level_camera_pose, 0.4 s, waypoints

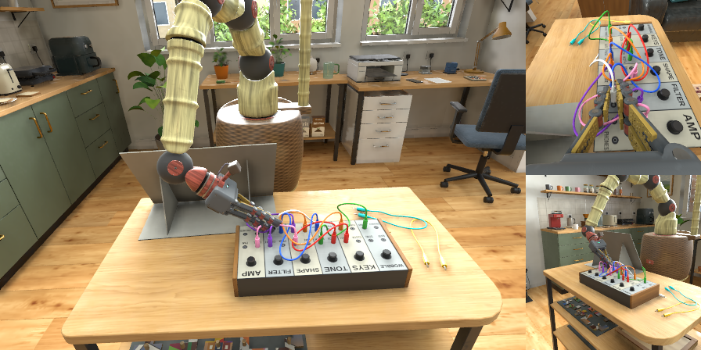R 3 477 624, 79 62 2, 2 0 -100, 11. Base. Camera 576, -2 48 88, 100 4 0
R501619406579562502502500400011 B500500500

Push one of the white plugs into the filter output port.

R500619407560580502502501400007
